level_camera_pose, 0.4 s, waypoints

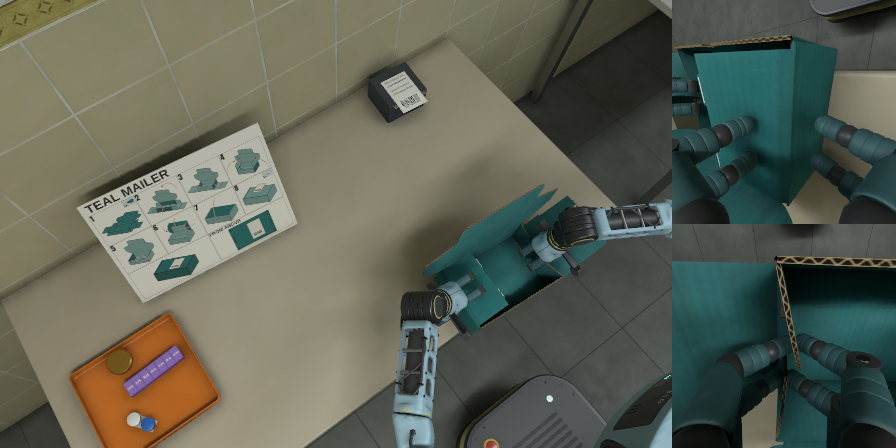R 468 1283 482, -7 99 10, -84 0 -55, 0, tips 18 3 125, 19 17 128, -19 7 125, -19 -7 125. L 278 1257 367, 53 78 32, -67 62 -40, 47, tips 19 32 116, 19 -31 115, -19 -31 115, -19 32 115. Base. Camera 1331, -1 92 40, 100 1 0
R617821370493599510416500445000t500500500i500500500m500500500r500500500 L570814342553578532433562460047t500500500i500500500m500500500r500500500 B500500500

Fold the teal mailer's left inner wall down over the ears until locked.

R617821370493599510416500446000t500513490i500484493m500488493r500513493 L570819342526595515418530451049i500498501m500498501
